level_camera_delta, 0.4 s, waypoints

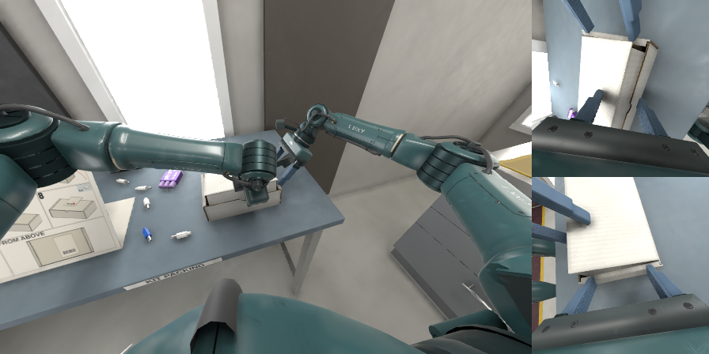R 34 370 448, -57 80 -18, -30 0 96, 88. L -47 356 354, -16 84 52, 25 54 -80, 60. Base. Camera 448, 0 66 75, 100 0 0

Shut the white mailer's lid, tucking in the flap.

R501516499500500497501 L505536487499500500499 B500500500
